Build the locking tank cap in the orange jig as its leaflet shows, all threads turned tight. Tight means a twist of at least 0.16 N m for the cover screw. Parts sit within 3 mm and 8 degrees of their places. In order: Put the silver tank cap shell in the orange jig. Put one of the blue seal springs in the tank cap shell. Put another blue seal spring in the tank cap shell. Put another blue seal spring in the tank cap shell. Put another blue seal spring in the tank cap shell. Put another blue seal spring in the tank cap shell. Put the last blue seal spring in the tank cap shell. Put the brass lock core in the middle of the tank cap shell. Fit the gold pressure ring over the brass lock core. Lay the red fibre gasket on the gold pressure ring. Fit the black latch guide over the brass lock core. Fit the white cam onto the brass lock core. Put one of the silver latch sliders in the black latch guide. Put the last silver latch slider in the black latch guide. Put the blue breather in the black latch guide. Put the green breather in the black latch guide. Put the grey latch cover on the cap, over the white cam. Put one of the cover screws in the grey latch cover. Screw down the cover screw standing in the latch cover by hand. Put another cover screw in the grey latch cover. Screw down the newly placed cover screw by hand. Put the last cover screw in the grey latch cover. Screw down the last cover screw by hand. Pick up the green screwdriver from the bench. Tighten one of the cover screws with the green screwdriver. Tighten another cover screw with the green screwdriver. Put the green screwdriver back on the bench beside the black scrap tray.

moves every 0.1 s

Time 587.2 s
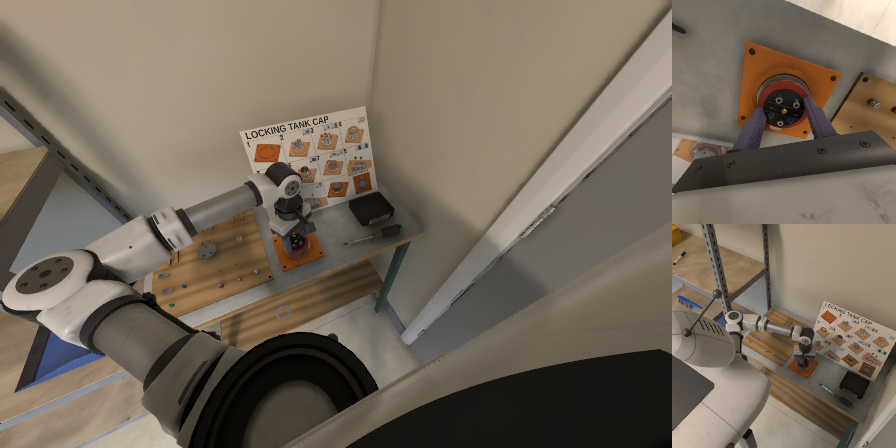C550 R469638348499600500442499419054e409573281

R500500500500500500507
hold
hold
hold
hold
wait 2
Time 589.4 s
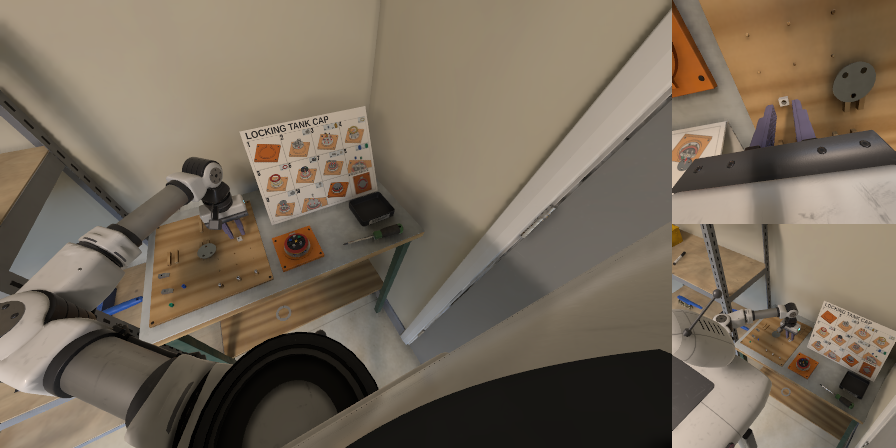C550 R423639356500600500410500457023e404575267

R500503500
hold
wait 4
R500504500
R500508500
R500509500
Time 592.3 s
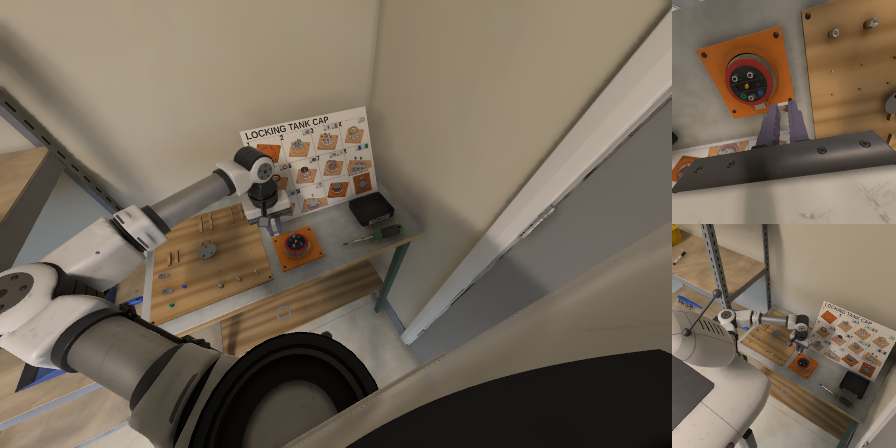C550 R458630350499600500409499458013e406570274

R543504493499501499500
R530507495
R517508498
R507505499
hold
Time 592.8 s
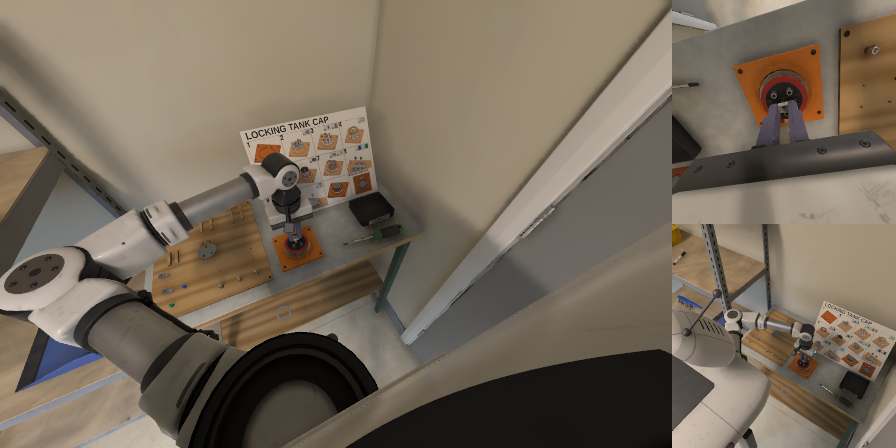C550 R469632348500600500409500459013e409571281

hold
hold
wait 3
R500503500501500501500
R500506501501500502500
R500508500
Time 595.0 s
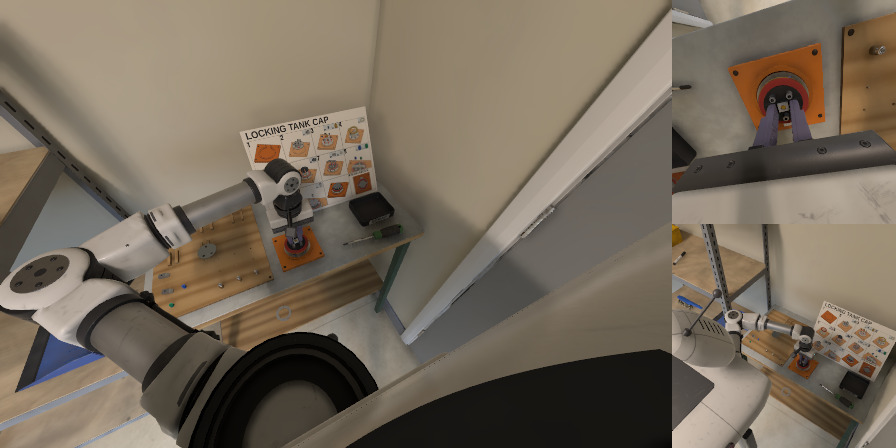C550 R469636348498600500409498459018e409572281

R497494498500498500500
R492488496500496500500
R481488492500491500500e493499482
R472493488500487500504e490501473
R466497484500484500500
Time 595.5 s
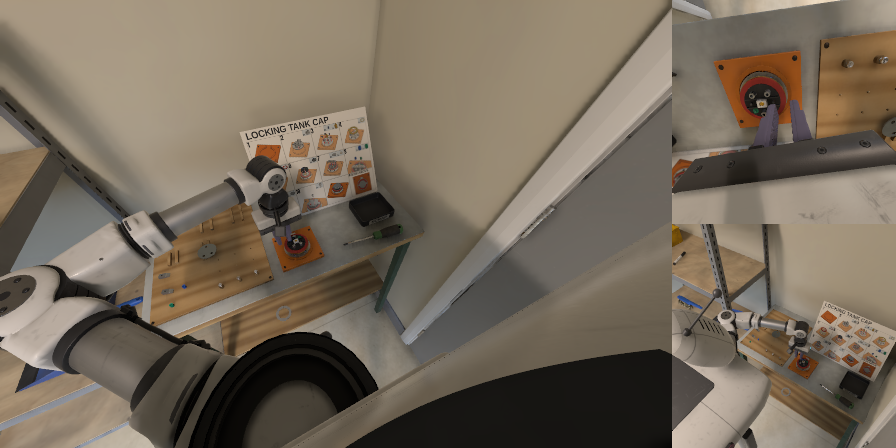C550 R460632344498600500416499445018e406571274

R463498483500482500500
R461499483500482500500
R460500483500482500500
R461500483500482500500
R461500483500481500500
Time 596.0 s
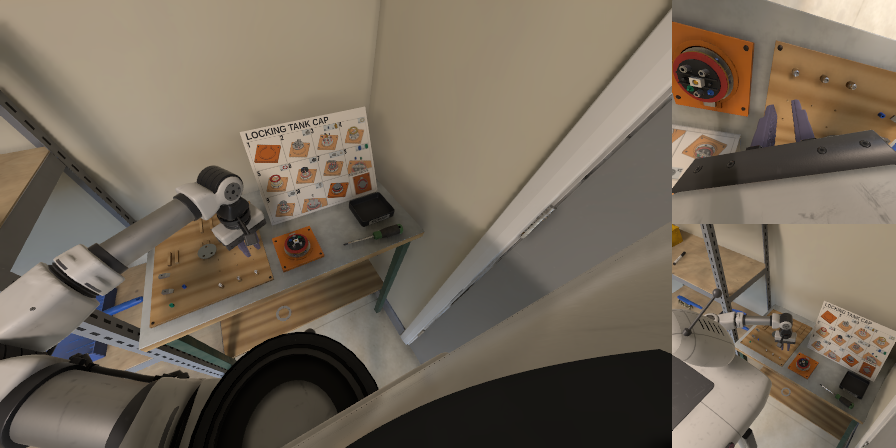C550 R439631335498600500439499421022e402570255

R461500483500481500500
R461500483500482500500
R461500482500482500500
R461500482500482500500
R461500483500482500500
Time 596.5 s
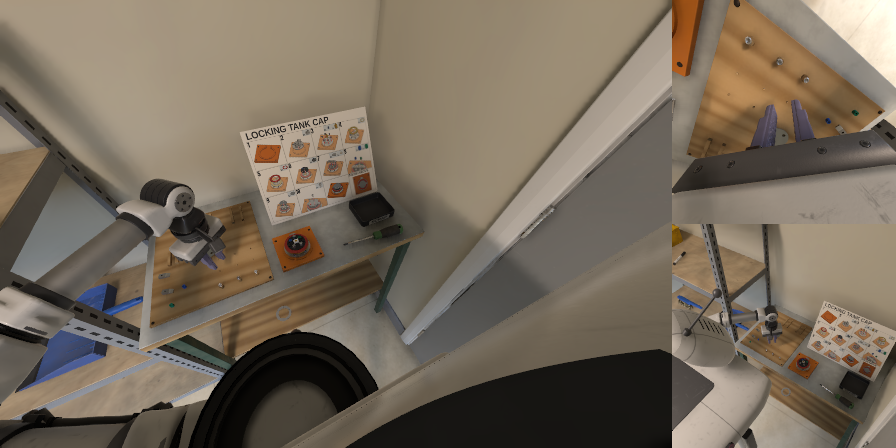C550 R418631326499600500470500405022e402570238

R461500483500481500500
R461500483500481500500
R462500483500482500500
R462501483500482500500e503504483
R463504483500483500500
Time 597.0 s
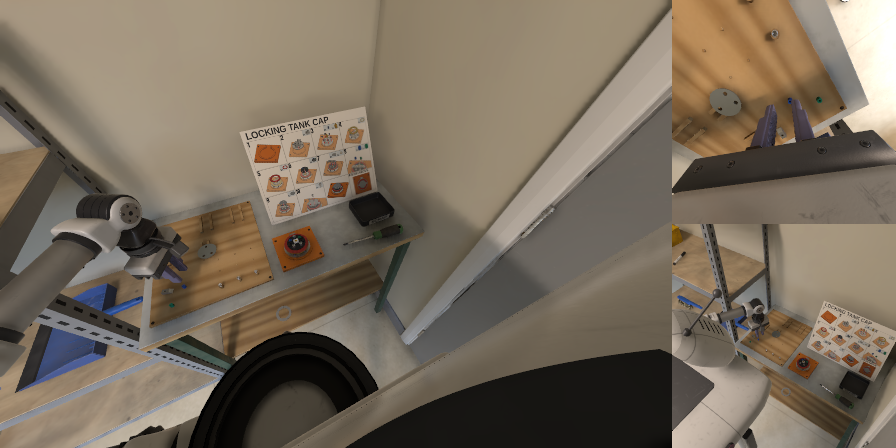C550 R398631316500600500504500400022e404570227

R467511485500485500500
R473517488500487500500
R484518493500492500500
R494515498
R500510500
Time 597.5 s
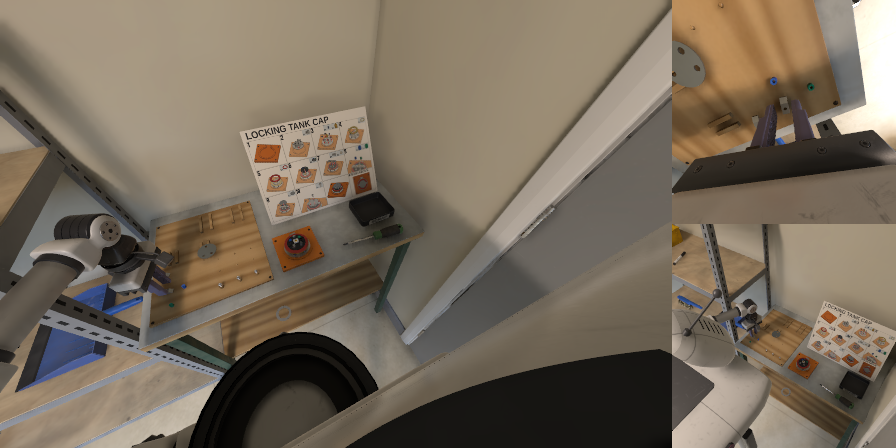C550 R388639312500600500519500402022e404574223

hold
hold
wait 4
R500504500
R500508500
R499510500
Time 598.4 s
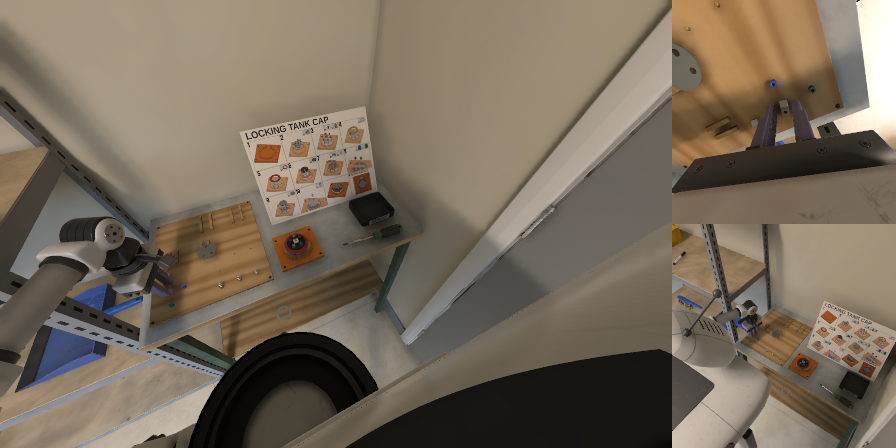C550 R388641312500600500519500402022e404575223

R499508500
R500504500
hold
R500500501500500500478
hold
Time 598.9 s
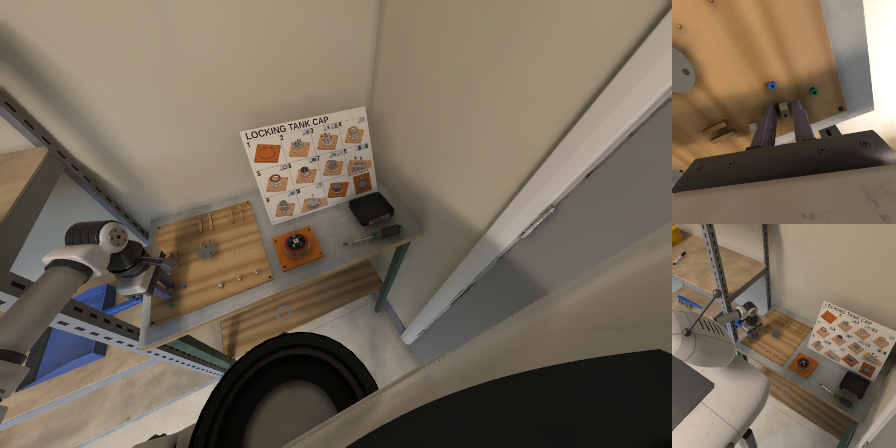C550 R388643312500600500519500402022e404576224

hold
hold
hold
hold
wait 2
R500492500
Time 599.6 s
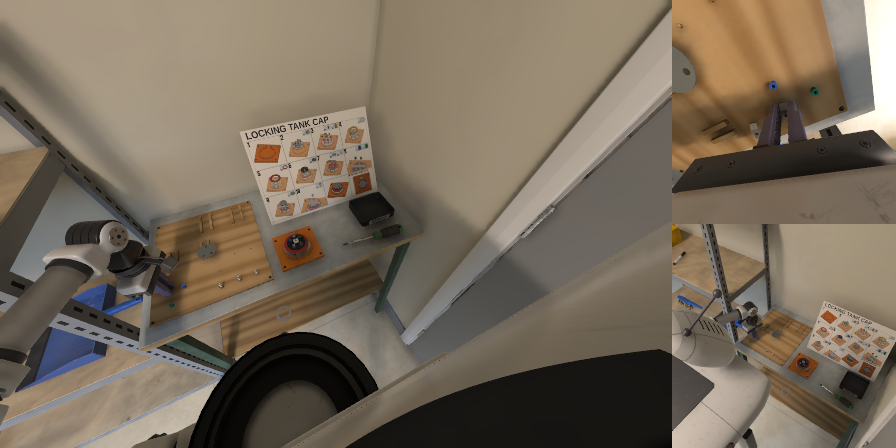C550 R388643313500600500519500402010e404576224

R501482500
R504473501
R510471504500499500500
R524477511500498500500
R537486517500497500500
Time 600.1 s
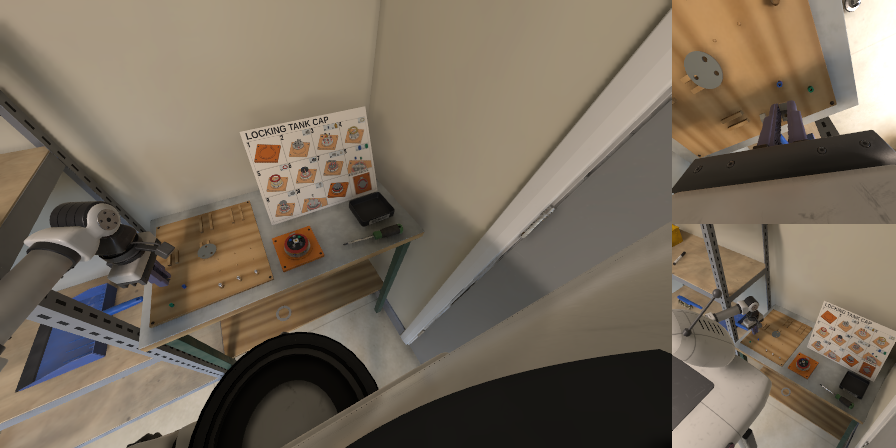C550 R393631315500600500520500402010e404570225

R546494520500497500500
R549498522500496500500e496499523
R550500523500496499500e496501527
R551500522500496499500e496502528
R551500522500496500500e497499531
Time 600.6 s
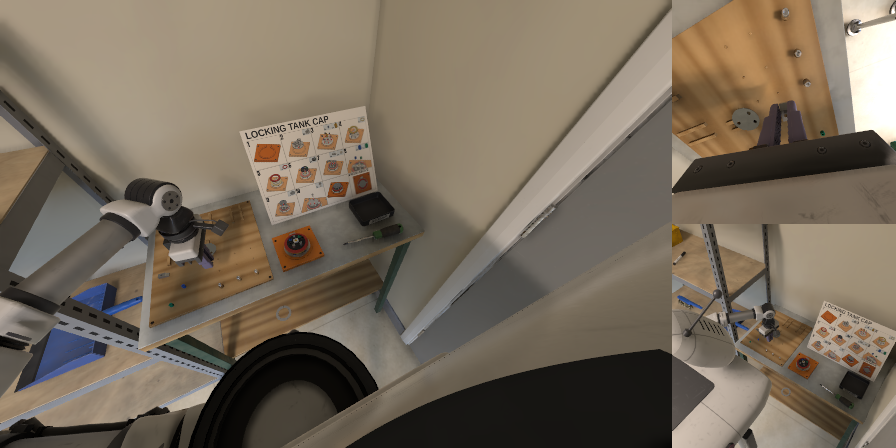C550 R419630326500600500527500404010e402569237

R550500522500496500500
R550500522500496499500
R551499523500497499500
R551500522500497500500
R551500522500496500500
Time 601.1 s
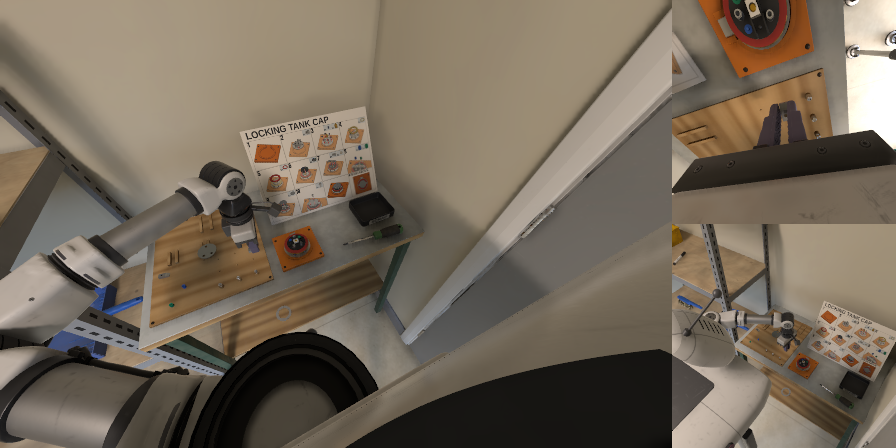C550 R446630338500600499534499406010e403567259

R550500522501496500500
R549500522501496500500
R546502521500496500500
R541503518500497499500e516504540
R529506512e511506526
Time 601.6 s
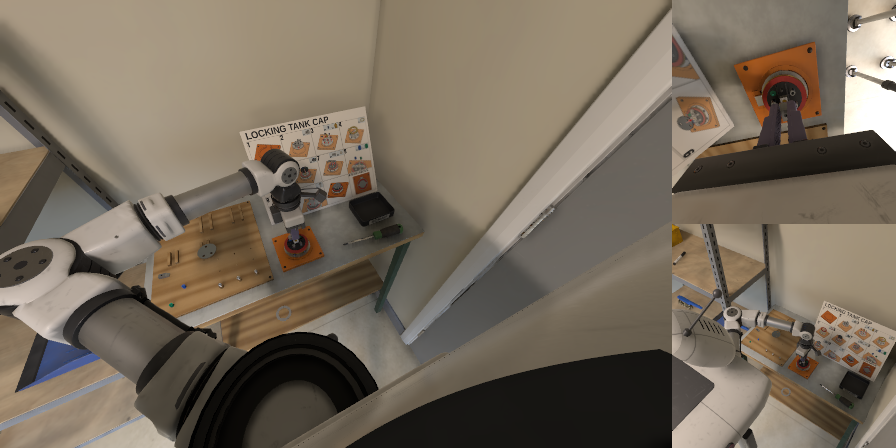C550 R471630349500600499540500408010e410566283

R516508507500499500500e506508515
R506506503500499500500e503505507
hold
R500500500
hold
hold
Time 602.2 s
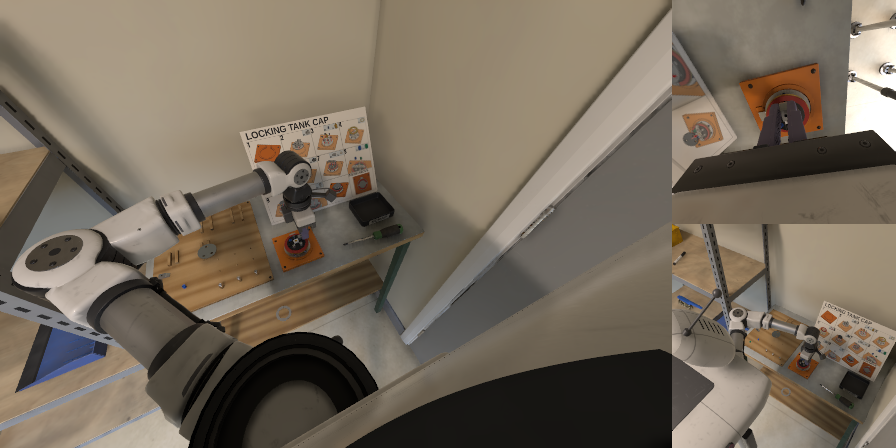C550 R476633351500600500541500409010e412568287

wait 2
R500503500
R499506500500501499500
R499507500
R500506500
R500504499
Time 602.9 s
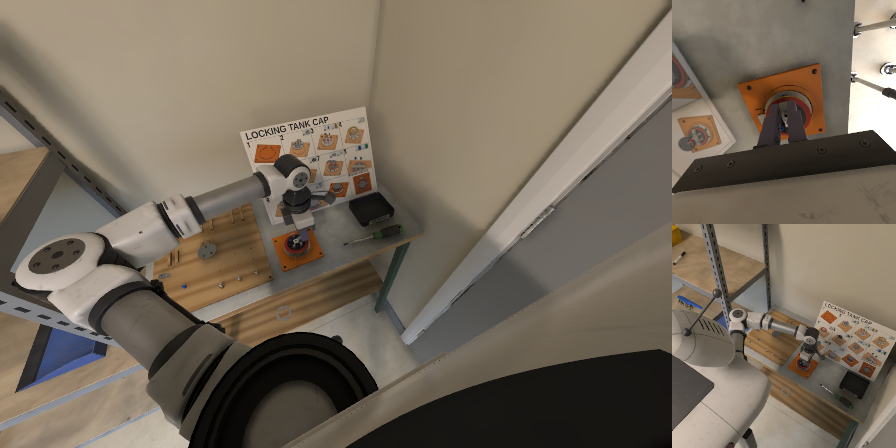C550 R476635351501600500540499409010e412570287

R500502499
R500503500
R500503501
hold
hold
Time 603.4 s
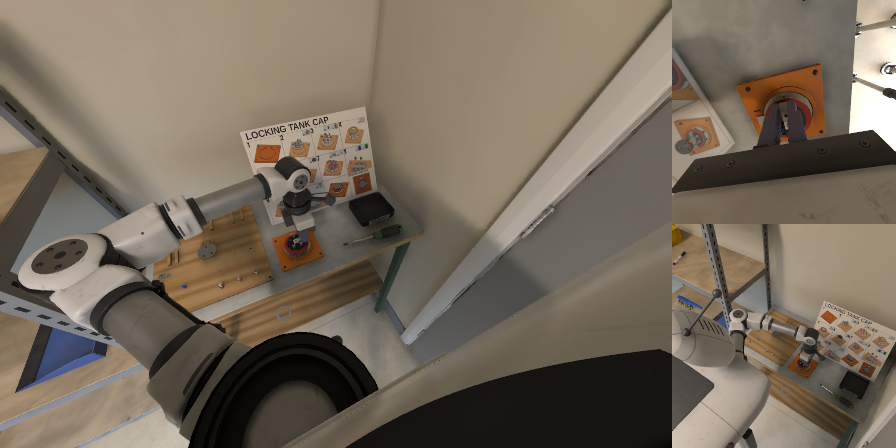C550 R475636351501600500540499409010e411570287

hold
R500500500501500500510
R500500500501500500504
hold
hold
hold
